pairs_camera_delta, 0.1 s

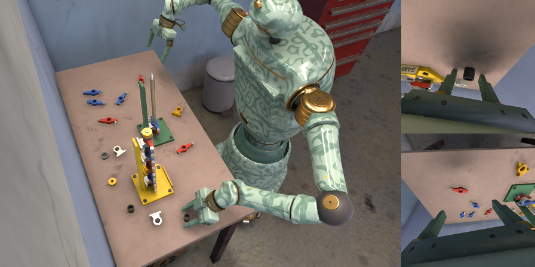R -195 -362 1308, -42 74 53, 61 66 -43, 106. L -49 288 1031, -72 50 48, 15 79 -59, 50. Base. Camera 1018, 8 -60 -80

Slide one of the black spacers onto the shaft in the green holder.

L: position x=+1 y=+1 z=+1 rotation rx=+0.0 ry=+0.0 rz=+0.1 | base forward=+0 left=+0 turn_left=+0.0
